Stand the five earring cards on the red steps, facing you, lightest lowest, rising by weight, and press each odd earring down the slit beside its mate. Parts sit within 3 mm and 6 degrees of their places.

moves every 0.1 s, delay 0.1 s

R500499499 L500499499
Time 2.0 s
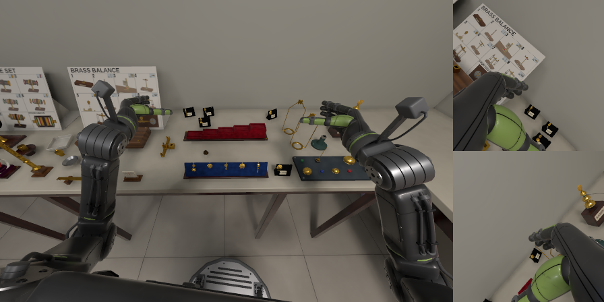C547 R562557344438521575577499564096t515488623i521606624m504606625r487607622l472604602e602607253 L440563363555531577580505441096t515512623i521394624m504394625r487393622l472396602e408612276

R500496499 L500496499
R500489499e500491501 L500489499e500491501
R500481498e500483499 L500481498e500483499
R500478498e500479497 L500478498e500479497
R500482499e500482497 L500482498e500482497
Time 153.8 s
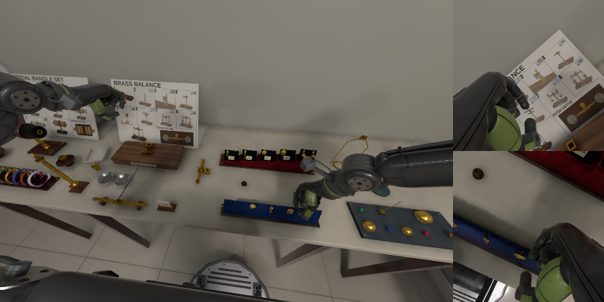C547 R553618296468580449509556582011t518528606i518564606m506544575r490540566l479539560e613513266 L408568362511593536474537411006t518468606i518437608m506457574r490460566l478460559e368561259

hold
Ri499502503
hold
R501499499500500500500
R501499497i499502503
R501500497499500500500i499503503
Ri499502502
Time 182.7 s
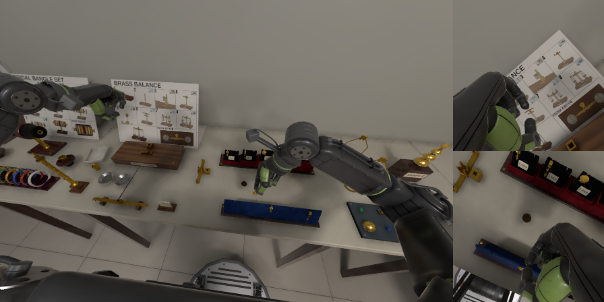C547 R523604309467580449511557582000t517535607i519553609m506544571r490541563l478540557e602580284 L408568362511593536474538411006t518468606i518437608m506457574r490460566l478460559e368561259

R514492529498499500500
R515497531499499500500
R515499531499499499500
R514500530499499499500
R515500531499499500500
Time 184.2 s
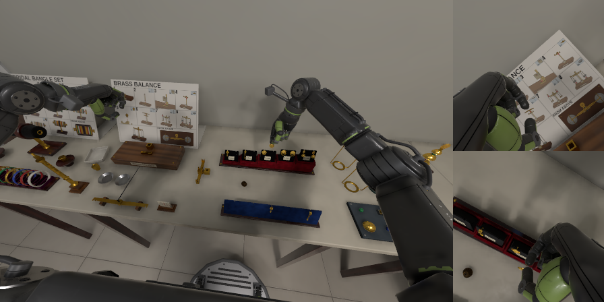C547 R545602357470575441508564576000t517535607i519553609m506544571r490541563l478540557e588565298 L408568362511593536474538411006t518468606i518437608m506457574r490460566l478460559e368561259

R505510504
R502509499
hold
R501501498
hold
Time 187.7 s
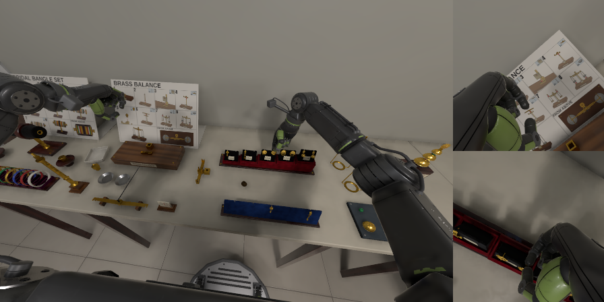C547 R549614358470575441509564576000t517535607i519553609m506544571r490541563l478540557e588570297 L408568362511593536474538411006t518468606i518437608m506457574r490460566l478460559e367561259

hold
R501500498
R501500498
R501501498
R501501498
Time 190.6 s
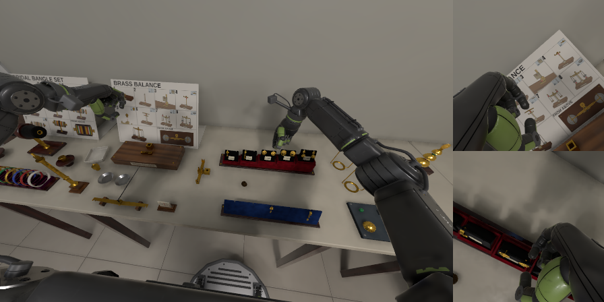C547 R548609355470576442510562577012t517528607i517566608m506544574r490541566l478539560e592570295 L408568362511593536474537411006t518468606i518437608m506457574r490460566l478460559e368561259

R493497452506500501500
R492498448506500501500
R490500447505501501500i500501501e529509471
R490499448504501502500
R490499447505500502500
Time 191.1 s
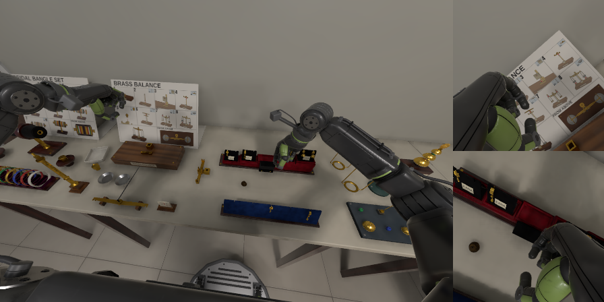C547 R544608332470582451511554583012t517528607i517565608m506544574r490541566l478539560e605575283 L408568362511593536474538411006t518468606i518437608m506457574r490460566l478460559e367561259

R491498448505500501500
R492500449505500501500
R493504455504501501500
R494508464503500501500
R496512478502500501500
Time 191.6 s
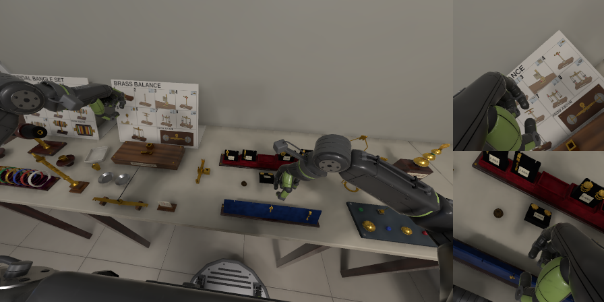C547 R539610305469586460511545588012t517528607i518566608m506544574r490541566l478539560e616579268 L408568362511593536474538411006t518468606i518437608m506457574r490460566l478460559e367561260

R499514489
R500509495
hold
hold
R501499499
R502499498
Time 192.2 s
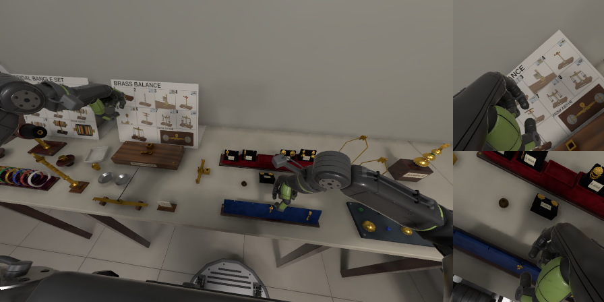C547 R538614302468586460511545589012t517528607i518566608m506544574r490541566l478539560e617580265 L408568362511593536474538411006t518468606i518437608m506457574r490460566l478460559e367561259

R504500493
R505501489
R504503489
R502505492500499499500
hold
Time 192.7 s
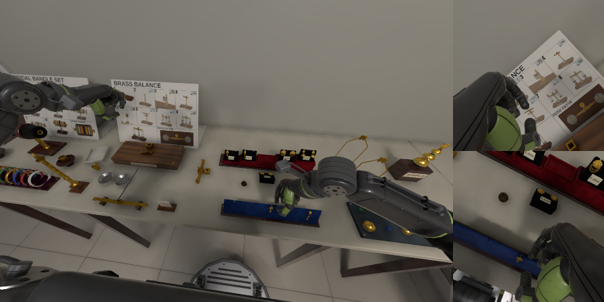C547 R539616299469586460511545589012t517528607i518566608m506544574r490541566l478539560e618580262 L408568362511593536474538411006t518468606i518437608m506457574r490460566l478460559e367561260

R501501498500500500500
hold
R501499499
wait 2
R501500500
hold
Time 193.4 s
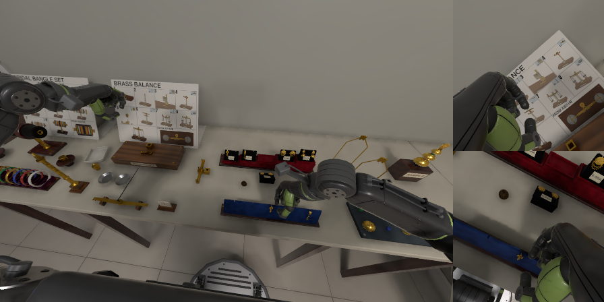C547 R540616298469586460511545589012t517528607i518566608m506544574r490541566l478539560e619580262 L408568362511593536474538411006t518468606i518437608m506457574r490460566l478460559e367561260

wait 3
R500500499
hold
hold
R501500498
R501501498
hold
hold
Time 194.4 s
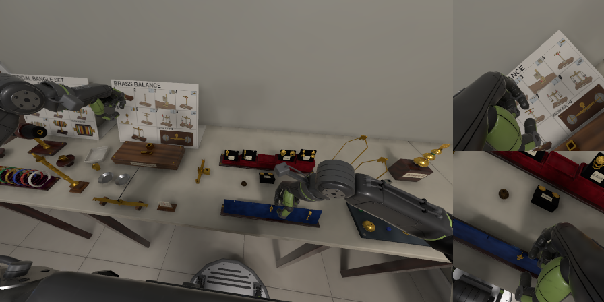C547 R540617298469586460511545589012t517528607i518566608m506544574r490541566l478539560e619580261 L408568362511593536474538411006t518468606i518437608m506457574r490460566l478460559e367561259

R501500499
hold
R500501498
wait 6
Ri499500499
hold
R500499501
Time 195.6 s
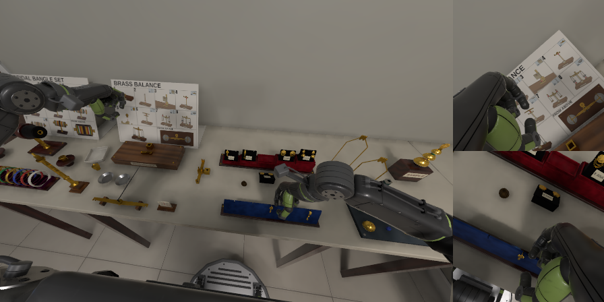C547 R539618298469586460511545589012t517528607i517566607m506544574r490541566l478539560e619581261 L408568362511593536474538411006t518468606i518437608m506457574r490460566l478460559e367561259

R499500505
R497501508i500500501
R496503510
R496505509
R497506504
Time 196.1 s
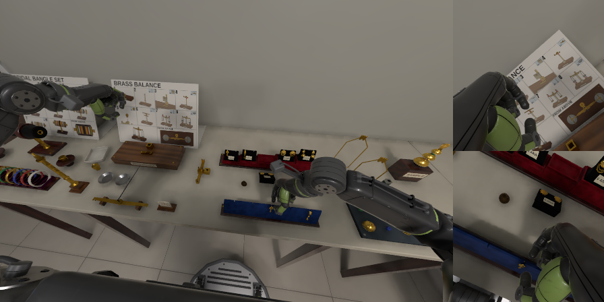C547 R538619303469586460511545589012t517528607i517566608m506544574r490541566l478539560e616582264 L408568362511593536474538411006t518468606i518437608m506457574r490460566l478460559e367561259

R499506499
R500506496
R501505496
hold
R501500499
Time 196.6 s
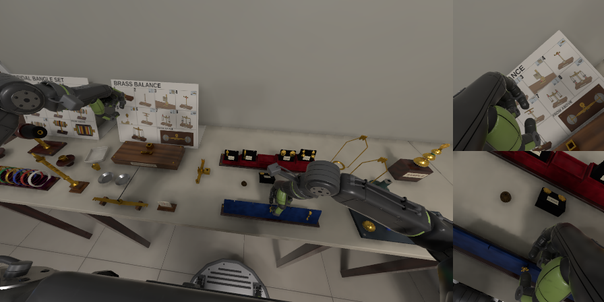C547 R537622302469586460511545589012t517528607i517566608m506544574r490541566l478539560e616584264 L408568362511593536474538411006t518468606i518437608m506457574r490460566l478460559e367561259

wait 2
Rt500505500i500494500
hold
Ri501494500
Ri501494499
Rt500501500i501494500
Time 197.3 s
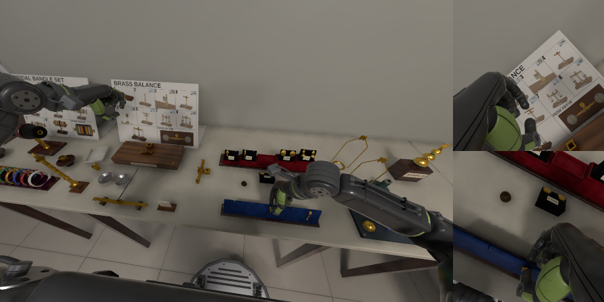C547 R537622302469586460511545589004t517533607i518559608m507544574r490541566l478539560e616584264 L408568362511593536474538411006t518468606i518437608m506457574r490460566l478460559e367561259

Rt500502500i500495500
Rt500503500i500495500
Rt500504499
Rt500500499i500499499
Rt500500499i500499499m500500499r500500499l501501499
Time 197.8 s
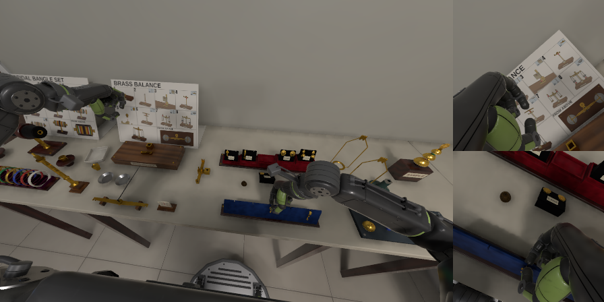C547 R537622302469586460511545589000t517535607i519553609m507544574r490541566l478539560e616584264 L408568362511593536474538411006t518468606i518437608m506457574r490460566l478460559e367561259

Rm500500498r500500498l501501498
Rt501501499i501498499
Rm500500498r500500498
Rt500501500i500498499l500500499
hold
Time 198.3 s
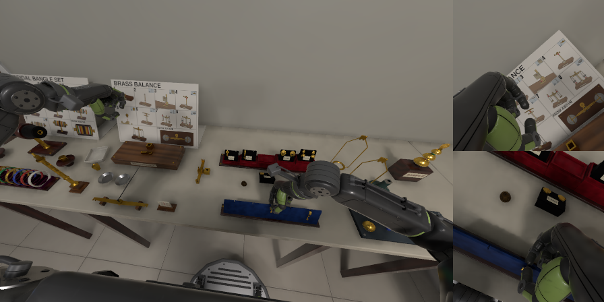C547 R537622302469586460511545589000t518535606i520553608m507544571r490541564l479540558e616584263 L408568362511593536474538411006t518468606i518437608m506457574r490460566l478460559e367561259

R500498499
R501496500
R501493501
R501491502
R501490502
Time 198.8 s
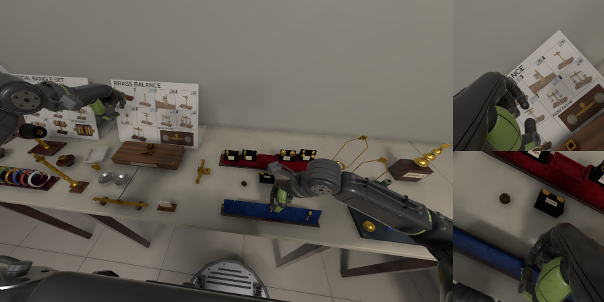C547 R537621303469586460511545589000t517535606i519553608m507544571r490541563l479540557e616583264 L408568362511593536474538411006t518468606i518437608m506457574r490460566l478460559e367561259

R501488503
R501488503
hold
hold
hold
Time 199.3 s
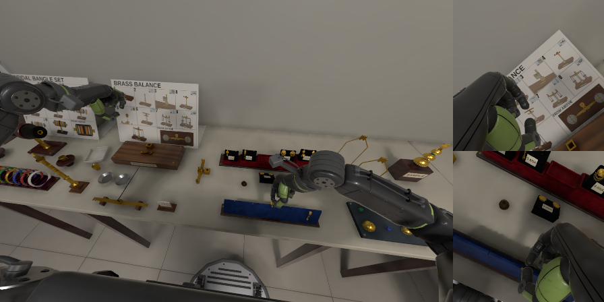C547 R537616304469586460511545589000t517535606i519553608m507544571r490541563l479540557e615582266 L408568362511593536474537411006t518468606i518437608m506457574r490460566l478460559e367561259

R501493500
R501486502
R500479503
R499478505
R494481514
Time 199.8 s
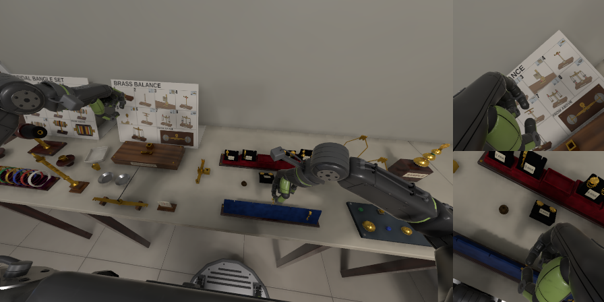C547 R537610305469586460511545589000t517535606i519553608m507544571r490541563l479540557e615580268 L408568362511593536474538411006t518468606i518437608m506457574r490460566l478460559e367561259

R489487523
R487493528501501499500
R486497529
R486499530502500500500
R487499529502500500500
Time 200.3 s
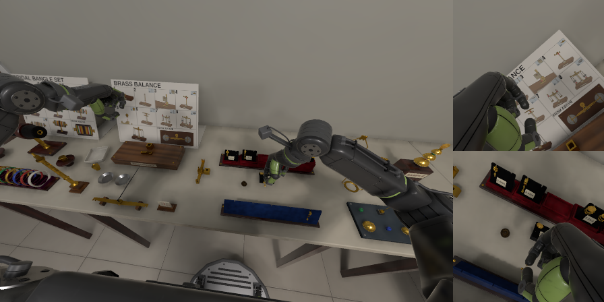C547 R531605319469587461512544589000t517535606i519553608m507544571r490541563l479540557e607579280 L408568362511593536474537411006t518468606i518437608m506457574r490460566l478460559e368561259

R487499529502501499500
R486499529502501499500
R486499530502501500500
R486499530502500500500
R487499529503500500500
